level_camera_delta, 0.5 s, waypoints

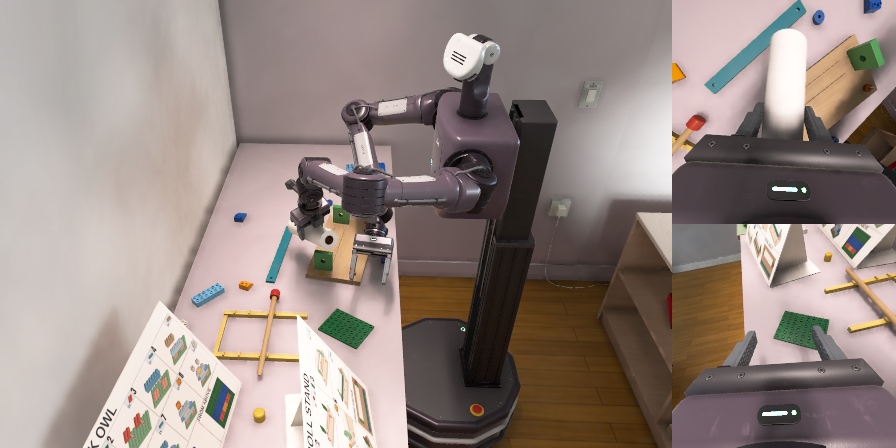R 82 1054 1154, -19 51 -84, -98 0 22, 80. L -84 1027 1337, -3 94 33, 80 -18 57, 57. Base. Camera 1177, 0 60 80, 100 1 0

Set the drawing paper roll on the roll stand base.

R500500500500500500500 L544512564525561517496 B500500500
